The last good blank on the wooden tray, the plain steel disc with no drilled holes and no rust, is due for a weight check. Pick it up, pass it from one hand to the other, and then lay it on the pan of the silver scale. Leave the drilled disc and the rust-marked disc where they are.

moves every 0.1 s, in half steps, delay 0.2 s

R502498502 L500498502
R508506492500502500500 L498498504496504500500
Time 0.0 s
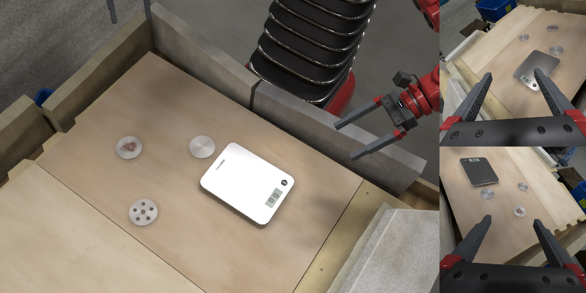C562 R445711453515563424409478464080e473669537 L569709362420554474481519596080e629676429

R521518477502504498500 L490498509488508499500
R538534458504508496500 L479498515480516499500
R553548443506510494500 L473498521472522501500
R561556433508512492500 L467498522468526500500
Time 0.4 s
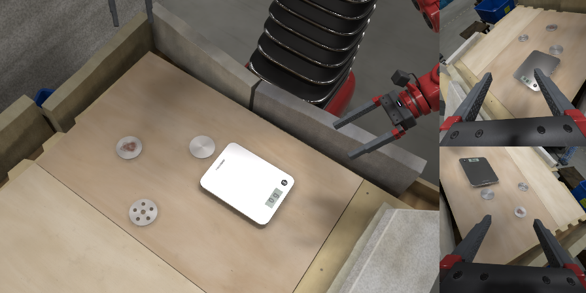C562 R446713450515563424409479465080e473669536 L568709363419553474484523596080e628676430

R568560427508514492500 L467498524466528500500
R568560425508514494500 L465498524464528498500
R570560427508514494500e531530449 L465498524464528498500
R570560427508514494500e531532445 L465498524464528498500
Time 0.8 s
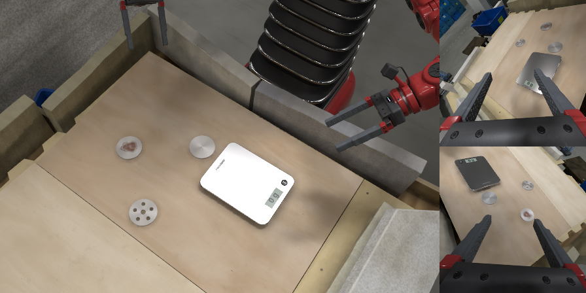C562 R455722440513566426406484470080e477673530 L563709366416549476496538593080e626679431

R568560425508516492500 L465498524464530500500
R570560425508516492500 L465498524464530500500
R570560425508516492500 L465498526464530500500
R570560427508514494500 L467500526466528498500
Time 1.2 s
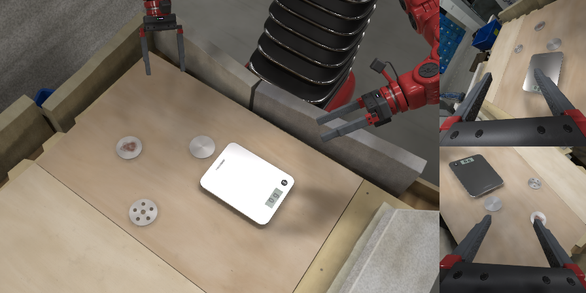C562 R467734426510569429403491478080e482678521 L556709370413545481513559580080e623681432

R568560427508514494500 L467500526466528498500
R568562427510516495500 L465500526466528498500
R568560425510516495500e559534411 L465498526464528498500
R561554435508514494500 L469498522468526500500
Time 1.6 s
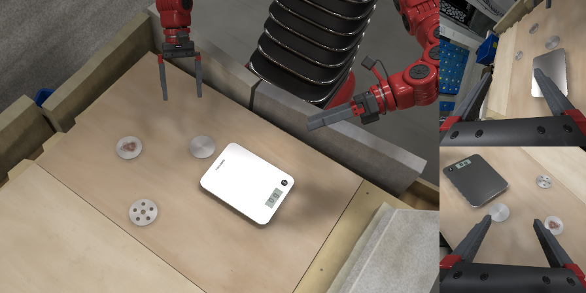C562 R478745413507572431401496485080e487684509 L550709374410542487525573563080e619683432

R551542448506510496500 L475498519474520501500
R534526468504506498500 L483498513484514499500
R519512483
hold
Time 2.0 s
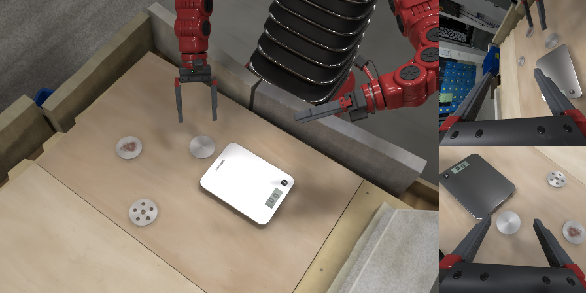C562 R488754402505575434400500492080e496689495 L545709378409540492533583545080e617684432

hold
hold
hold
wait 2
R500496504 L502496504
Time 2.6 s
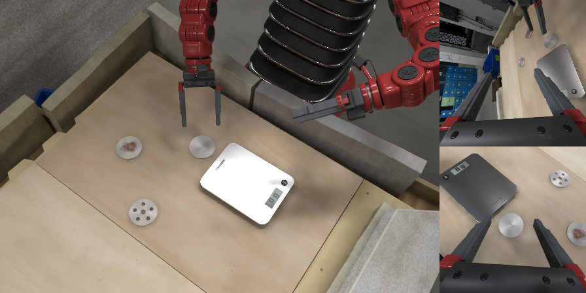C562 R490755401504576435400500493080e498689492 L544709378409541494535584543080e616684432

hold
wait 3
R500504502 L500504502
R500518502e500518498 L500518502e500518500
R500536502e500536498 L500536502e500536500
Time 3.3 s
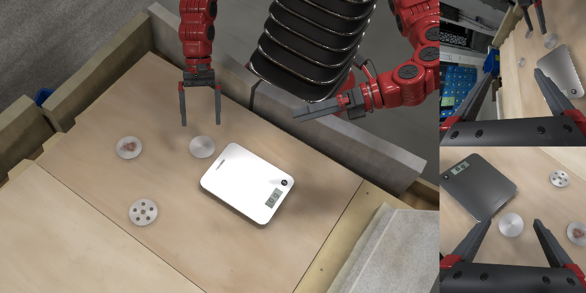C562 R489755401504576435400500493080e498689493 L544709379409541493535584543080e616684432

R502550500e502552498 L500550502e500552500
R500554500e502556498 L500556500e500556500
R500550500e500554500 L500552500e500554498
R500538502e498544502 L500538502e502544498
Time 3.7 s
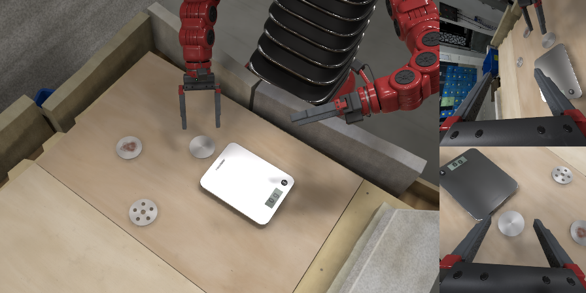C562 R489760401504576435400500493080e498694492 L544715379409541494535584543080e616688432

hold
hold
hold
hold
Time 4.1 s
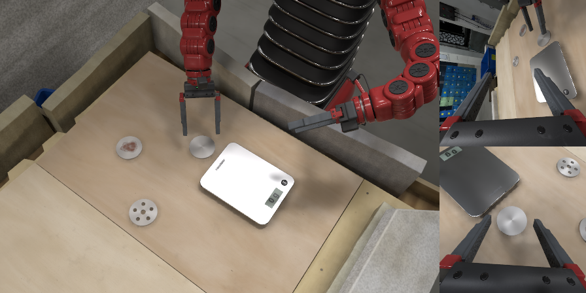C562 R489767401504576435400500493080e498702493 L544722379409541494535583543080e616696432

R501520490
R501540480
R503552474
R503550478
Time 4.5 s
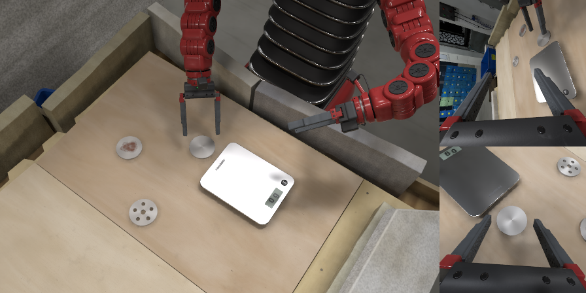C562 R489768401504576435400500493080e498702492 L544722379409541493535584543080e616696432

R503534480
R501524490
R500512496
R500504498
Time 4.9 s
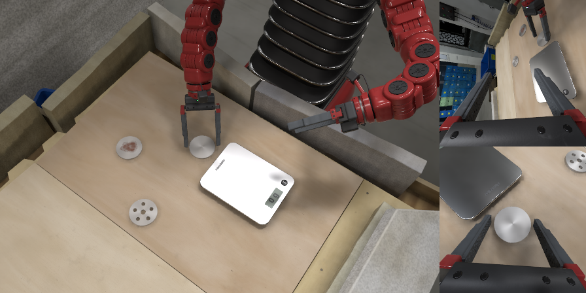C562 R490777397505576435400500493080e500704485 L544722379409541493535583543080e616696432

hold
hold
R500498500500500500460
R500498500500500500460
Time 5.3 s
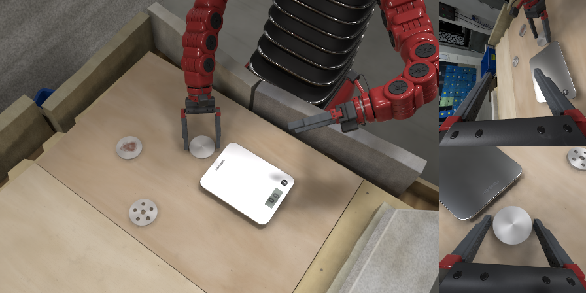C562 R490778396504576435400500493080e501704483 L544722379409541493535584543080e616696432

R500496500500500500460
hold
R502496502500500500490
R502496502500500500490
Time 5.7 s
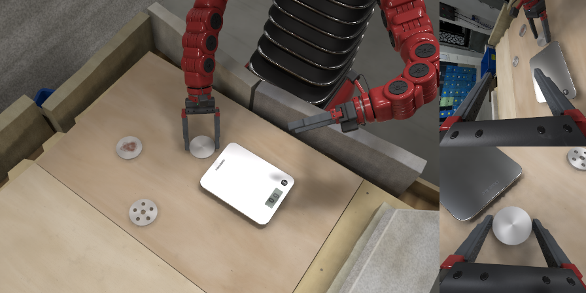C562 R490779396504576435400500493075e501704483 L544722379409541493535584543080e616696432

R500496502500500500490
hold
hold
hold
hold
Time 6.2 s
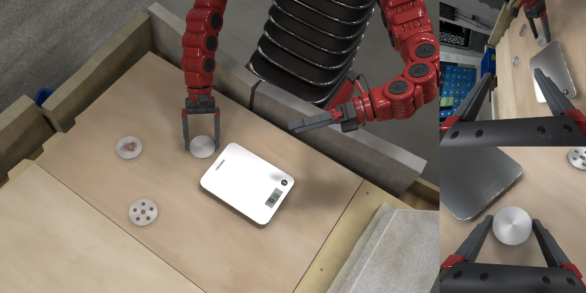C562 R490778396504576435400500493075e500704483 L544722379409541493535584543080e616696432

hold
R502480502500502496500 L496496506492506502500
R502464502502506490500 L490496509484512501500
R504452502507512480500 L483496515474520501500
R504450502511516471500 L481498517470524498500
R504452504516518465500 L479500519466528498500
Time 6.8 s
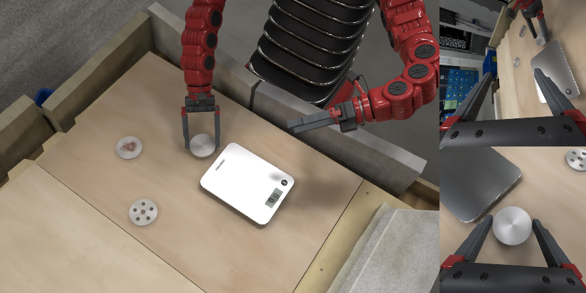C562 R490775396505577436400503495075e500703484 L543722379409540495536586537080e616697432

R506454504518520463500 L477500519464528498500
R506456504518520463500 L477500519464530498500
R506458504518520463500 L477500519464528498500
R508456504518520463500 L477500517464528498500
